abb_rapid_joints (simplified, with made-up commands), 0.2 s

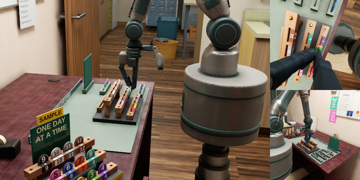R joints -14 28 137 -1 16 -85, 385 85 113, 0 0 -100, -99 -16 0, 2. Torso joints 194. Base. Camera -34 1436 616, 27 -90 -35, -95 -30 3
MoveAbsJ [-13.6,27.5,136.7,-1.0,15.5,-84.7], v10, fine, tool0;
g_MoveTo 2.0;
Set_torso [194.1];
Set_base [0.0,0.0,0.0];

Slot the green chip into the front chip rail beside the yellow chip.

MoveAbsJ [-16.2,31.7,138.6,0.0,9.8,-83.0], v200, fine, tool0;
g_MoveTo 0.0;
Set_base [0.0,-0.2,0.0];
